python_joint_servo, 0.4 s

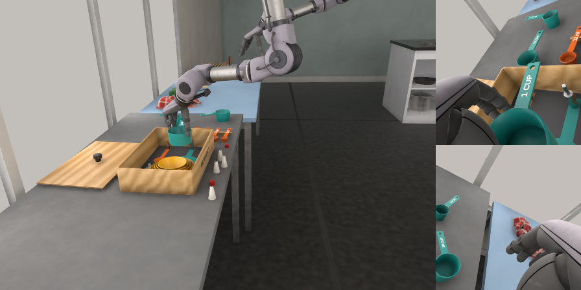R joints -48 60 136 5 -48 57, 311 -368 340, 0 0 -100, 100 0 0, 96, tips 15 -12 123, 26 105 124, 5 106 125, -16 106 122, -40 102 103. L joints -22 4 104 18 -48 -25, 334 254 139, 0 0 -100, -95 33 0, 85, tips 15 3 124, 25 -97 125, 5 -96 125, -12 -42 57, -28 -40 51. Torso joints 789. Base. Camera -389 1227 573, 46 -80 -38, -87 -48 -4
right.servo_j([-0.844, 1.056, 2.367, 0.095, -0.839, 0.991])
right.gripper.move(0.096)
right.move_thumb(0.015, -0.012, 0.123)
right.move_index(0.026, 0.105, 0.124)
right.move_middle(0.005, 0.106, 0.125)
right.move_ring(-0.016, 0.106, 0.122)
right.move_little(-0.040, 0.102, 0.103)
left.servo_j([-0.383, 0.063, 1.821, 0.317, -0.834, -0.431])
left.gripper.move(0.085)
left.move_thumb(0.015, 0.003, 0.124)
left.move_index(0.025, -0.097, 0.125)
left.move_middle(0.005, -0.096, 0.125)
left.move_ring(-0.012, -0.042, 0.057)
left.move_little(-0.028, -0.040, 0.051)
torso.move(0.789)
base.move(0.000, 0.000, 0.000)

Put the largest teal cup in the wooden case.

right.servo_j([-0.844, 1.056, 2.367, 0.094, -0.838, 0.992])
left.servo_j([-0.367, 0.072, 1.784, 0.431, -0.858, -0.625])
left.gripper.move(0.070)
left.move_thumb(0.015, -0.005, 0.125)
left.move_index(0.025, -0.093, 0.127)
left.move_middle(0.005, -0.093, 0.125)
left.move_little(-0.027, -0.039, 0.052)
